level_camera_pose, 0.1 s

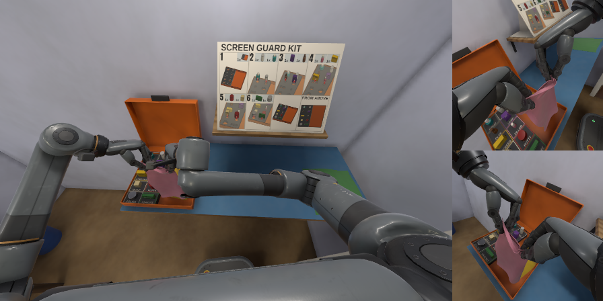R -196 442 294, -36 93 -9, -34 -4 94, 0, tips 16 38 125, 24 52 125, 6 51 126, -13 48 121. L -281 447 306, 30 93 -19, -55 1 -83, 0, tips 17 -36 125, 24 -51 125, 6 -50 126, -13 -47 121. Base. Head -5 50. Camera 718, 0 77 64, 100 0 0
R451611323464593491466496594000t500500500i500500500m500500500r500500500 L430612326530593481445501417000t500500500i500500500m500500500r500500500 B500500500 E500500

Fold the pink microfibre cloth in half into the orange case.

R452611323464593490466496594000t502513496i499494498m500495497 L430612327530593481445501417000t501487496i499509497m500505497 E501500
